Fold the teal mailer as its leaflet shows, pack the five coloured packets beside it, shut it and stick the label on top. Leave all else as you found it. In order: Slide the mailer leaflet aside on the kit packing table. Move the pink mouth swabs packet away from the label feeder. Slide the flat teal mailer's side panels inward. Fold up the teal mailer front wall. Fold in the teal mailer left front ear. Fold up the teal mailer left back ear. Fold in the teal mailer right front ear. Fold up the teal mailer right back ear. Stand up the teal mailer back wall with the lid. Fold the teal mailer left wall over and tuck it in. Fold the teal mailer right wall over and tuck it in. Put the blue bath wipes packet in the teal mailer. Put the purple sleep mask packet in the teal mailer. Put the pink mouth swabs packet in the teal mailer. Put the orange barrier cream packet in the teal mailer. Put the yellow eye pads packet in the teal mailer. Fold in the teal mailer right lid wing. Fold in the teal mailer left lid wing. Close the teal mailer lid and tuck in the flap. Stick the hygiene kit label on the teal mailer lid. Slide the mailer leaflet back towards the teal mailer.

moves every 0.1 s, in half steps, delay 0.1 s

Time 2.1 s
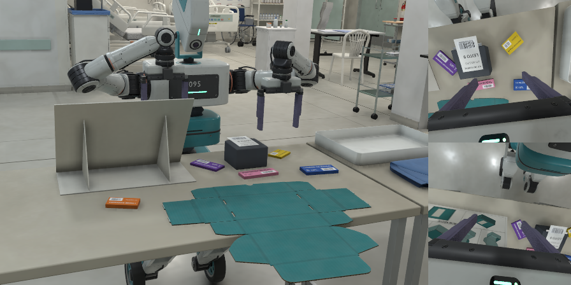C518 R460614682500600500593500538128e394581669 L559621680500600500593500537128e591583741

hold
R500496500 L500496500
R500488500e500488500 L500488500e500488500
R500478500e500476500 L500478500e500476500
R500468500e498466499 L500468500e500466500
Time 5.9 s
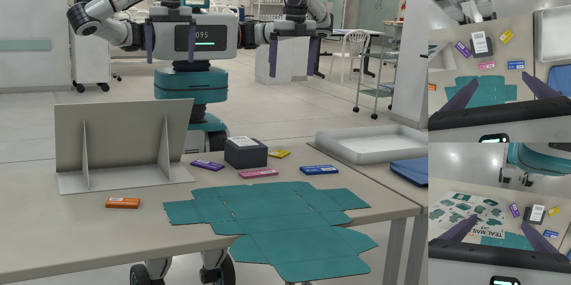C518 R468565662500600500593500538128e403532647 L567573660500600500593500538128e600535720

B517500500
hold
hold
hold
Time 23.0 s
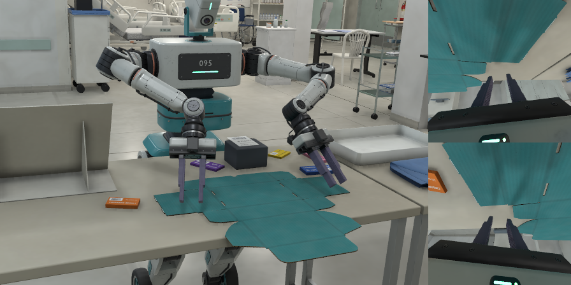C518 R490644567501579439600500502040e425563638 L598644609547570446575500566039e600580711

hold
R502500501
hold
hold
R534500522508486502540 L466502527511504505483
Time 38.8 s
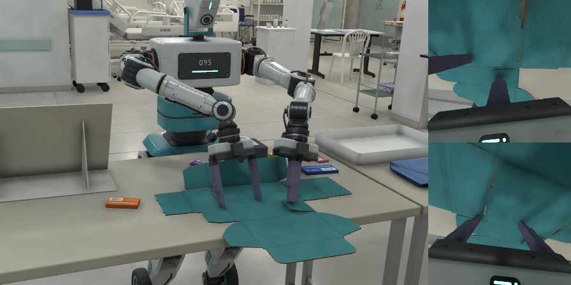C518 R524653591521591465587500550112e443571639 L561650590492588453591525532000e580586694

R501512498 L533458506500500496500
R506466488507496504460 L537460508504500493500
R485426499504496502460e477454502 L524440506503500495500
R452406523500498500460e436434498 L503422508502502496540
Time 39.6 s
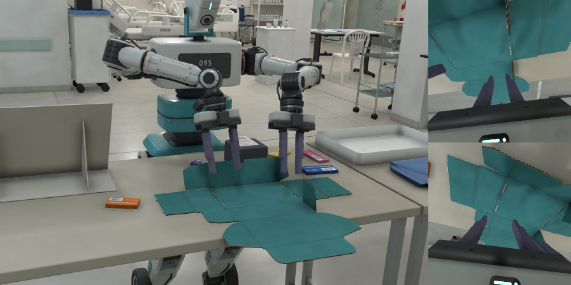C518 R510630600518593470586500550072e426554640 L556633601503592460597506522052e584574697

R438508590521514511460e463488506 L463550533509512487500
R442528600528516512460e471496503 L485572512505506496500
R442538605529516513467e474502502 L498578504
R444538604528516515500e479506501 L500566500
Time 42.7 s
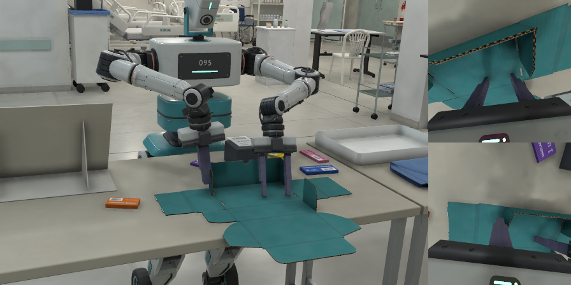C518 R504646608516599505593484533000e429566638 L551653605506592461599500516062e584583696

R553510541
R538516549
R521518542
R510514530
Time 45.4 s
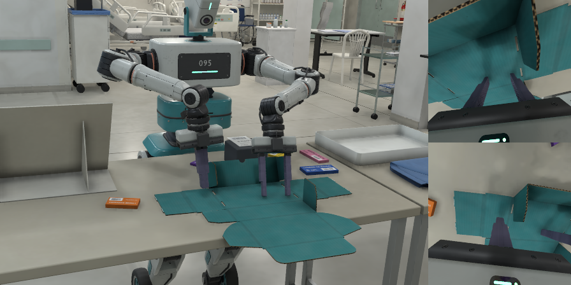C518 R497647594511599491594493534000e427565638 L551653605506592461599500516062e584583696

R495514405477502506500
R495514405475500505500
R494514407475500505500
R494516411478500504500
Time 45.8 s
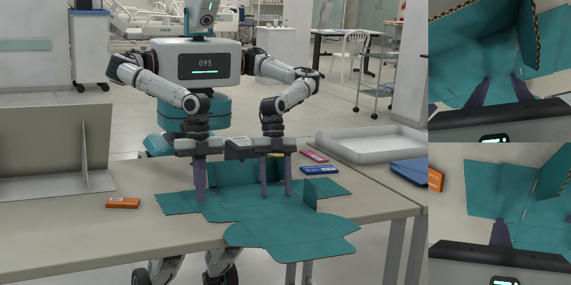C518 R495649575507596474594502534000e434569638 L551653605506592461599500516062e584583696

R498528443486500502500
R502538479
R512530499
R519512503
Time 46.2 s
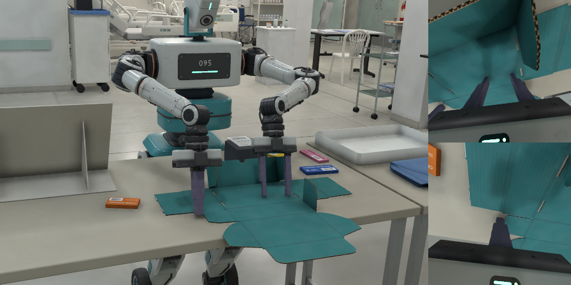C518 R495654568506595468594505533000e437573638 L551653605506592461599500516062e584583696

R519506503
R513504500
R514504503
hold
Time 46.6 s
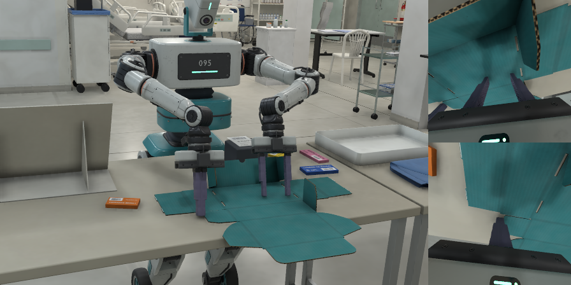C518 R496654568505595468594506533000e439573638 L551653605506592461599500516062e584583696

R513500500
R515492501
R517482502
R519474503
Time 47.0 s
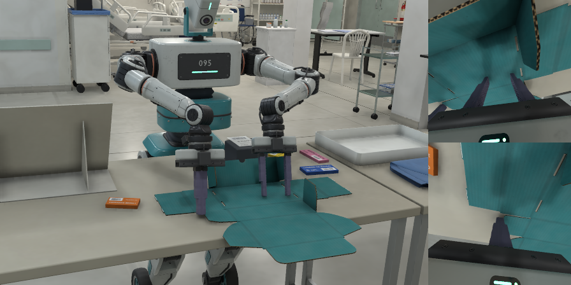C518 R497652568505595468594506533000e439572638 L551653605506592461599500516061e584583696

R524466506502500496500
R529462508502500492500
R541462512505498487500
R551470515506498483500
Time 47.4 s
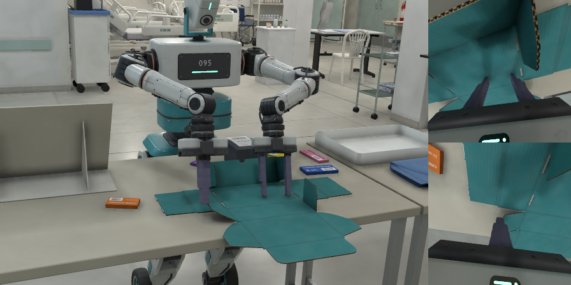C518 R500643569508595469595502533000e438568638 L551653605506592461599500516061e584583696

R562490514507498481500
R572508512507500481500
R570510513506500483500
R566500516507500481500
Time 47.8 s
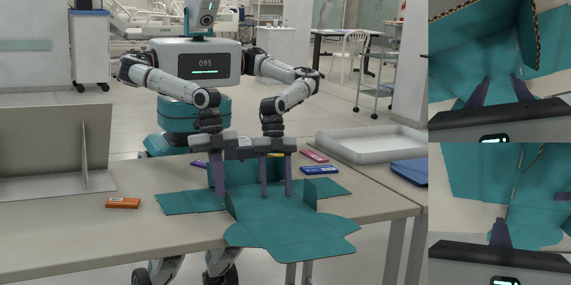C518 R513641573520594473594489533000e443570639 L551653605506592461599500516061e584583696

R563508517507500481500
R562522519506500480500
R555540515505500487500
R544552511504500493500
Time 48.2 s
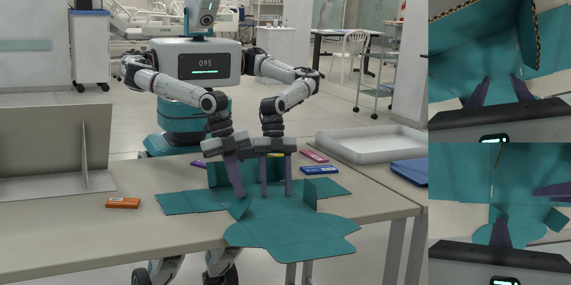C518 R526645577532592477592476532000e447574639 L551653605506592461599500516061e584583696

R530548507502500496500
R514534503
R504518500
hold
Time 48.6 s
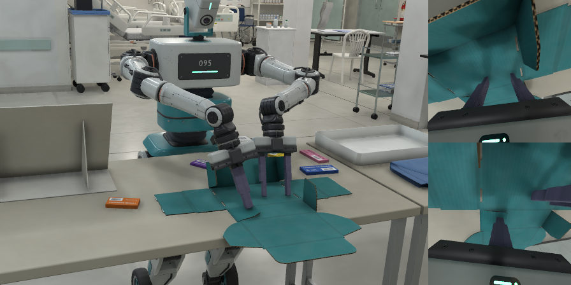C518 R530652578534591477591474532000e450578640 L551653605506592461599500516061e584583696

R501508498
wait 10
R492486494e493482496
R482466491
R470456484498500504500
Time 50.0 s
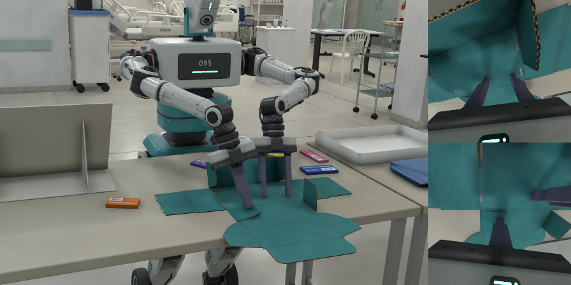C518 R529649578534591477591474532000e448575640 L551653605506592461599500516061e584583696

R465458484498500508500
R477442488
R492428489497500505536
R487450460477502519500
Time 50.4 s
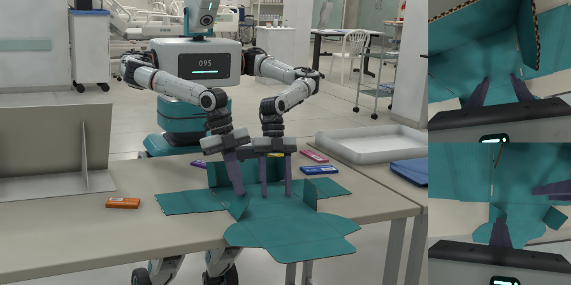C518 R523636576530592476592478532000e445567639 L551653605506592461599500516061e584583696

R478482433459502531500
R486500448468502522500
R496502478486502509500
R501504494
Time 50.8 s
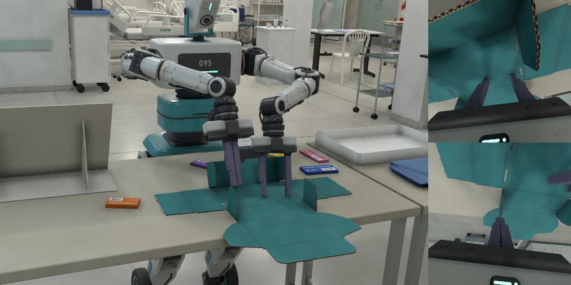C518 R519631566516589456594499533023e450564641 L551653605506592461599500516061e584583696

hold
hold
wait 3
R502506496
hold
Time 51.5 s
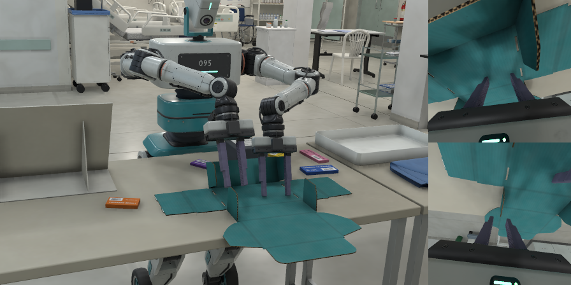C518 R519632566516588456594500533036e450564641 L551653605506592461599500516061e584583696

R502506496
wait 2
R504532497500500500490
R504558497500500500482
R504568497
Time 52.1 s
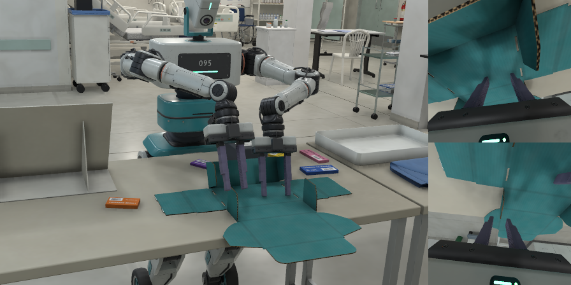C518 R520638566516588456594500533036e450567641 L551653605506592461599500516061e584583696

R502558496
R501546498
R501532498
R501518498
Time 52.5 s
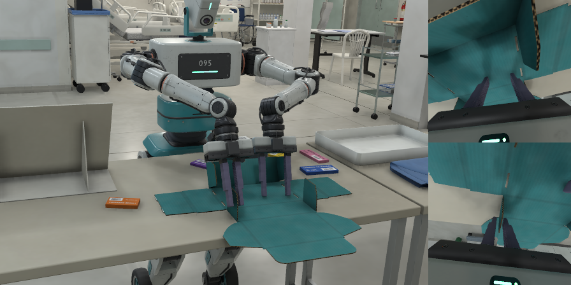C518 R520647566516588455594500533018e451572641 L551653605506592461599500516061e584583696

hold
hold
R502504496502500501482
hold
hold
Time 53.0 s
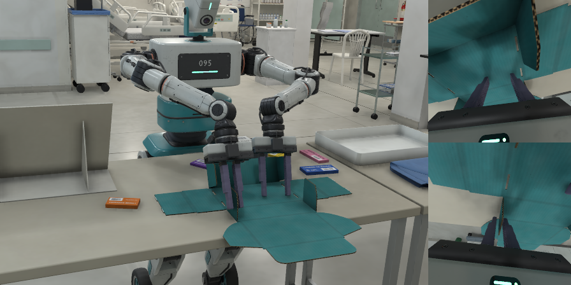C518 R520647566515588456594500533018e451572641 L551653605506592461599500516061e584583696

hold
hold
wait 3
R501498503502500501506
R497490510506500501500
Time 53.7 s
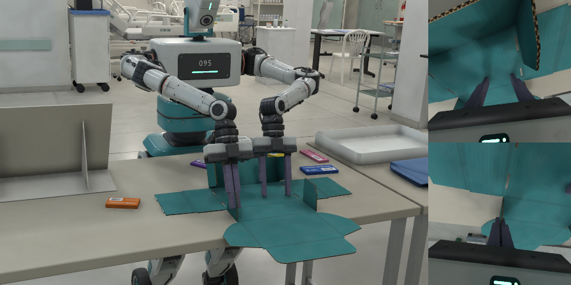C518 R520647566515588456594500533002e451572641 L551653605506592461599500516061e584583696

R494480521510500503500
R492470534514498503500
R489468544518498505500
R488474550520498506500
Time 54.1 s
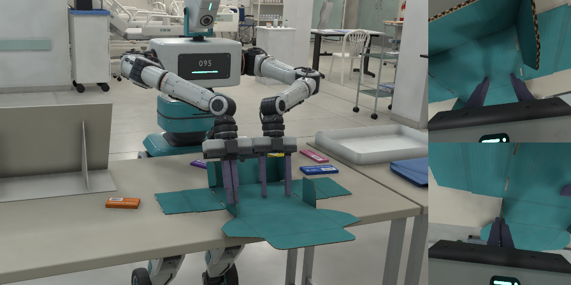C518 R517644571513591460595500532003e448568640 L551653605506592461599500515061e584583697

R487482556520498506500
R485492560520496506500
R487504561519496507500
R486516558518498505500
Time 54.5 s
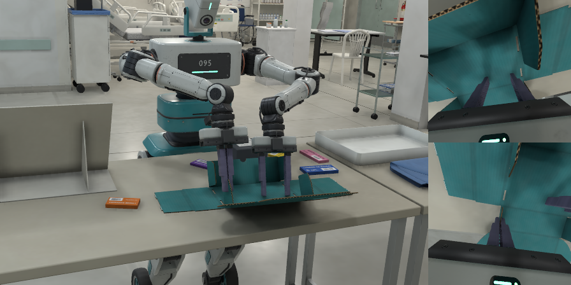C518 R514640581510595470595500532003e443564639 L551653606506592461599500515061e584583697

R489526553515498506500e487496498
R491530545513496505500e489498499
R492532537
R494534529
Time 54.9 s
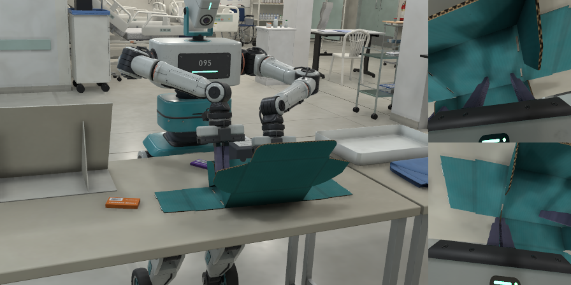C518 R511642590508597476595500532003e439562639 L551653606506592461599500515061e584583697

R497534519
R502532510
R503528504
hold
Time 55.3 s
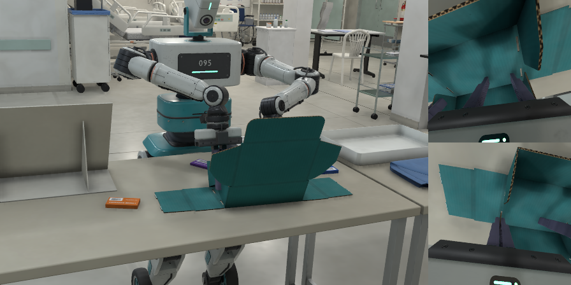C518 R510645593508597477595500532003e438563639 L551653606506592461599500515061e584583697

hold
R504520497504498502500
hold
R504520497
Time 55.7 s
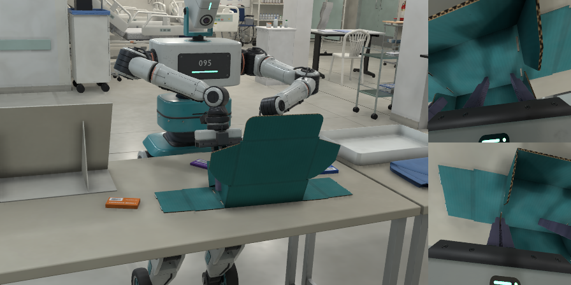C518 R510646594508597478595500532003e439563639 L551653606506592461599500515061e584583697

R503524499502498501490
R499542511
R496560521 L506532505506498501509
R498554517 L503488511
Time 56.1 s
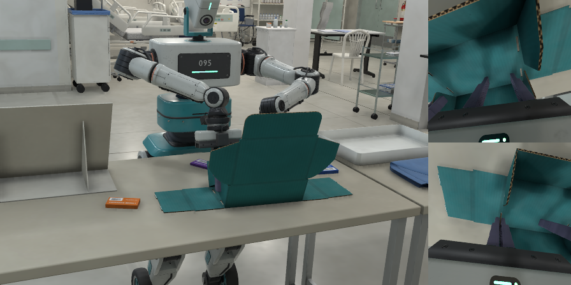C518 R509648595508597476595500531002e437564639 L551653606506592461599500515061e584583697

R500540509 L501436516
L496388512
L493382514500496500540
L496410516501488503540
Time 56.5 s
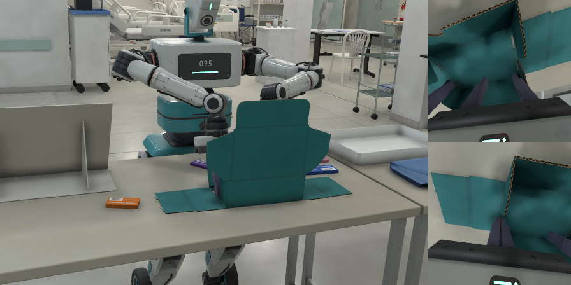C518 R509651596508597476595500533002e437565638 L551637609506593463599500516080e586573698

L502440517503478508537
L510464525502456514500
L513480536501436521500
L517492542499420524500
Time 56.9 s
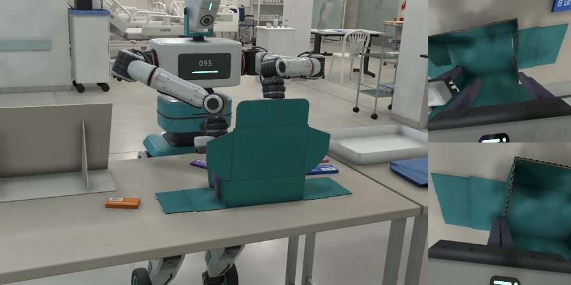C518 R509651596508597477595500533002e437565638 L551624614508593465591508540110e589569700

L517500545500412527500
L518506543499414529500
L519508541500418527500
L517508540501420525500
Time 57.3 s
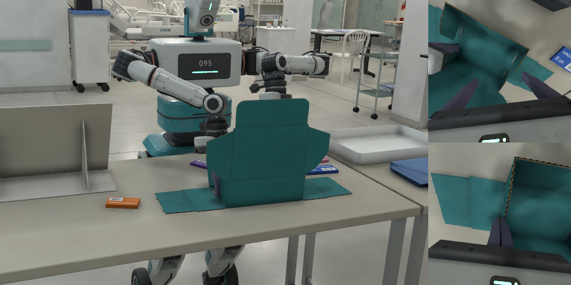C518 R509652596508597477595500533002e437565638 L555624624510595469546523586128e594570705

L515506541501420525500
L515508541500420527500
L515506537501426525500
L509506522502454514500
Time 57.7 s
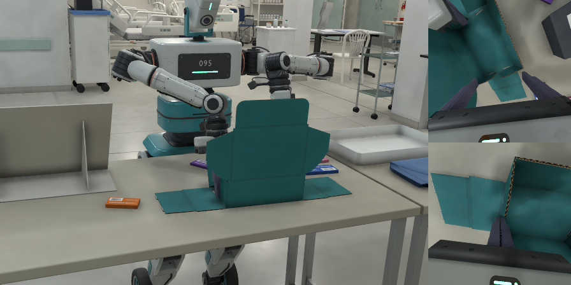C518 R509652596508597477595500533002e437565638 L558625634509596474485527595128e599572710

L502504505
hold
hold
hold
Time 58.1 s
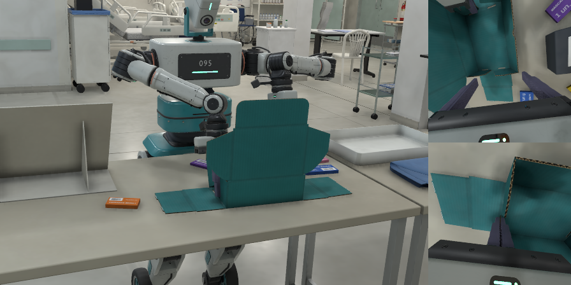C518 R509652596508597477595500533002e437565638 L559625636508597476472526592128e599572710

hold
L502502496
L502504496
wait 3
L499502502499496502500
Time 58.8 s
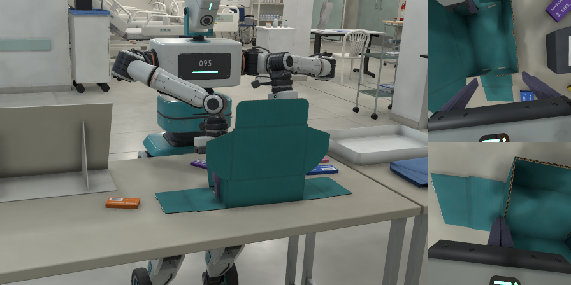C518 R509652596508597477595500533002e437565638 L559625636508597476472526592128e599572710

L498508504499494502500
L499532497
L503554490
L507550477
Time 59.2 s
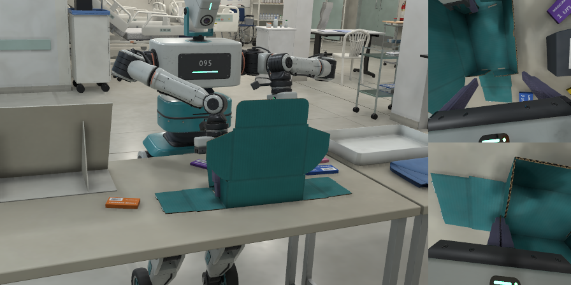C518 R509652596508597477595500533002e437565638 L559630636508597475469526592128e600575711

L510534467
L510526467
L510526471
L508524480
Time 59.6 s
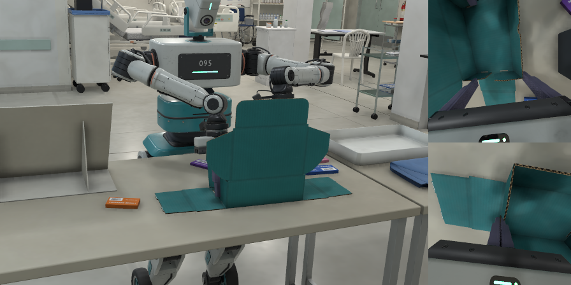C518 R509652596508597477595500533002e437565638 L561637630508597476469526592128e597578708

L505522487
L502524492
L501526498
L502526501
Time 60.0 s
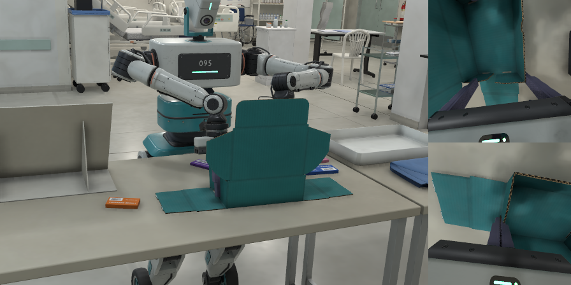C518 R509652596508597476594500533002e437565638 L561640627508596474469528591128e597579708

L504524502506500501500
hold
hold
R500508500506498501530
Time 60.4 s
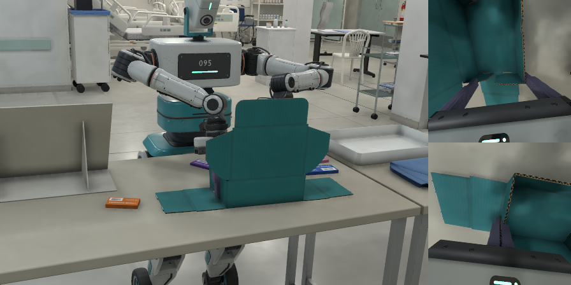C518 R509652597508597476594500533002e437565638 L561640627509596472470529591128e597580708

R500502500
R500500500505500503500
R500502500502500501500 L503522504510500503486
R500502496485502494500 L504520497
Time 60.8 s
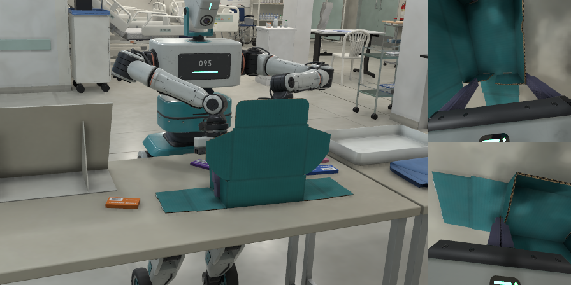C518 R509652597507597478594500533018e437565638 L562641627509596472470529591128e597580708

R502502492465502489500 L504512493
R504502493452502484500 L505512496
R503500495446504483500 L502514501
R504498497452502484500
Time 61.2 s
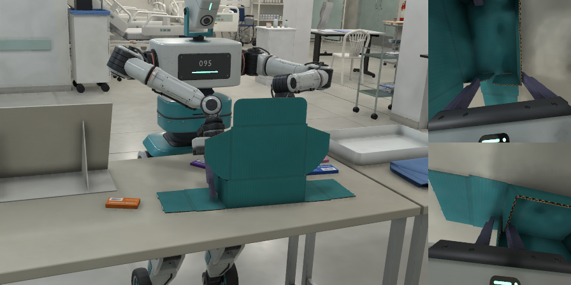C518 R509652595515586452595501531032e433561639 L562640625509596473470529591115e596579707

R505496498463502485500
R504498497478502491500
R504500497491500495500
hold
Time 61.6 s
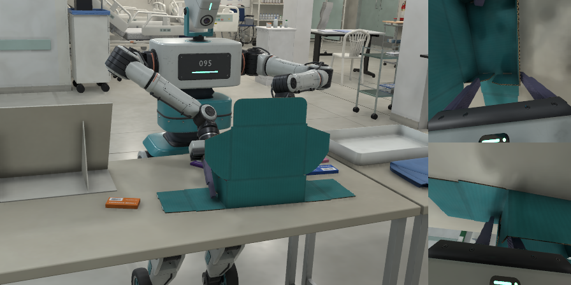C518 R510651595521571433595500530032e433563638 L562640625509596473470529591115e596579707

hold
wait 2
R498498499
hold
R500498500
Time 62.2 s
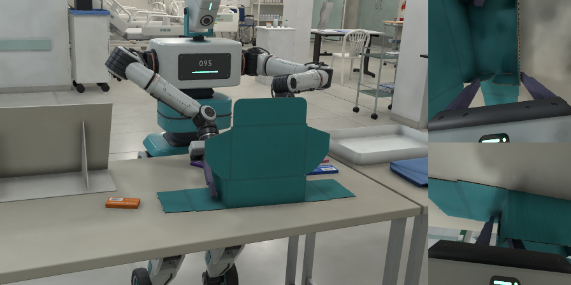C518 R510651595522571433595500530032e432563638 L562640625509596473470529591115e596579707

hold
hold
hold
R503502499500504500500 L501510507
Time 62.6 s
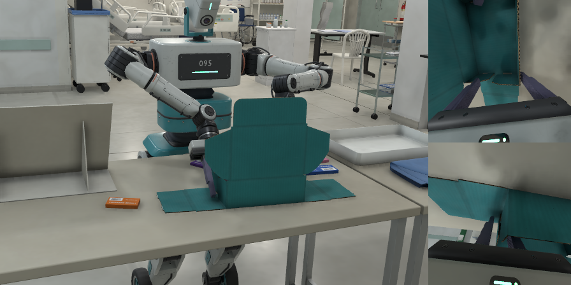C518 R510651596522571433595500530032e432562638 L562640625509596473470529591115e596579707

R504502497500506500500 L501506507
R503502499
R500500500500502500500 L499506506
hold
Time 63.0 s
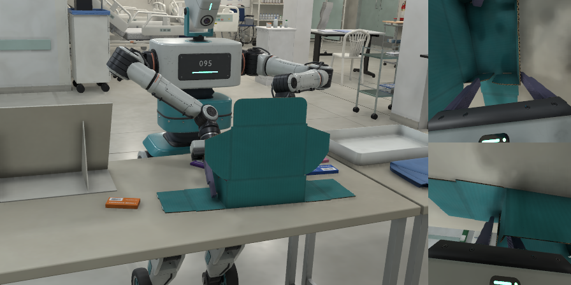C518 R510651595520571432596500528032e434563638 L562640625509596474470527591114e596579707

L500506504
R501502498500500500468
L501500503
L501496503
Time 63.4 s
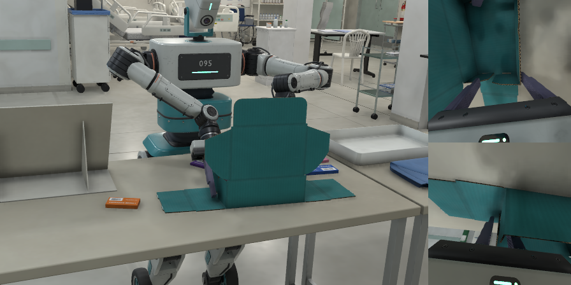C518 R510651595520571432596500527020e434563638 L562640626508596475470527591114e596579707

L501494503
hold
hold
hold
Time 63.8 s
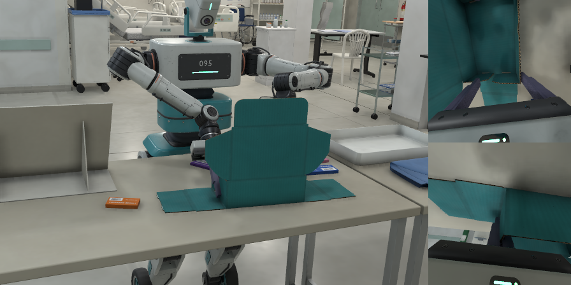C518 R510651595519571432596500527002e434563638 L562639626508597476469525592114e596579707

hold
L498500499500500500514
R500506500 L498496499
R500512500 L499484502
R500514500e501510498 L496446512e504466505
Re509502500 L499414520501504498460
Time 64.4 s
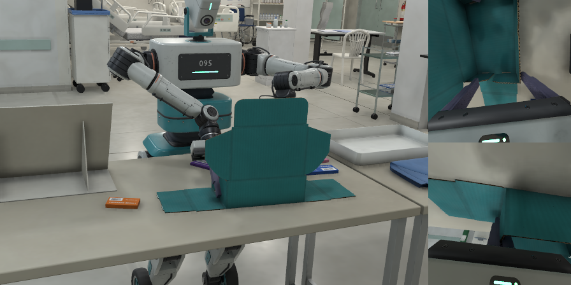C518 R510651595520571432596500527002e434563638 L562636627508597476469525592128e596575707

L519424516504526493460
L542456506508548488460
L561484495510566485460
L573502490511578483460
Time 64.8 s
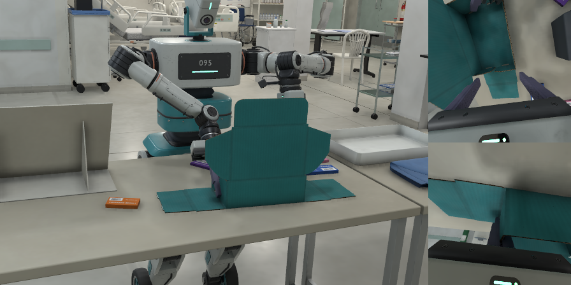C518 R510651595520571432596500527002e435562638 L568622629508597477495524597092e599569710

L580510489512582481462
L580512489510582480500
L579516491510578480500
L580524494509572482500
